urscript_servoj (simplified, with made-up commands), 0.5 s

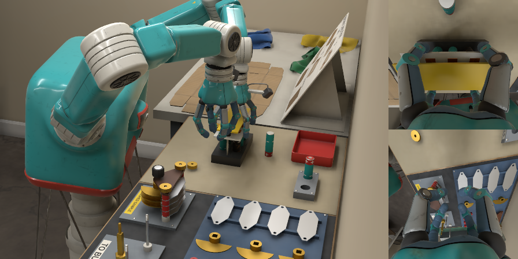R joints 150 75 -117 119 -49 81 -56, 365 -237 986, 0 0 -100, 39 -92 0, 32, tips 0 -23 123, 23 0 123, 0 23 123, -23 0 123. L joints 121 37 -90 101 -64 76 26, 402 26 881, 0 0 -100, 54 -84 0, 108, tips 0 63 123, 61 0 123, 0 -58 123, -57 0 123. Torso joints 271. Base. Camera 401 -1384 1536, -7 90 -43, 100 8 1
right: servoj([2.6172, 1.3172, -2.0410, 2.0770, -0.8486, 1.4134, -0.9744])
right: rq_move(189)
right: set_thumb([0.000, -0.023, 0.123])
right: set_index([0.023, 0.000, 0.123])
right: set_middle([0.000, 0.023, 0.123])
right: set_ring([-0.023, 0.000, 0.123])
left: servoj([2.1090, 0.6515, -1.5756, 1.7701, -1.1211, 1.3333, 0.4605])
left: rq_move(38)
left: set_thumb([0.000, 0.063, 0.123])
left: set_index([0.061, 0.000, 0.123])
left: set_middle([0.000, -0.058, 0.123])
left: set_ring([-0.057, 0.000, 0.123])
set_torso([0.271])
set_base([0.000, 0.000, 0.0000])

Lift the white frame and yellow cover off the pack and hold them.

right: set_thumb([0.000, -0.024, 0.123])
left: servoj([2.1284, 0.6588, -1.5563, 1.7516, -1.0955, 1.3645, 0.4478])
left: rq_move(80)
left: set_thumb([0.000, 0.049, 0.124])
left: set_index([0.044, 0.000, 0.125])
left: set_middle([0.000, -0.041, 0.124])
left: set_ring([-0.041, 0.000, 0.124])
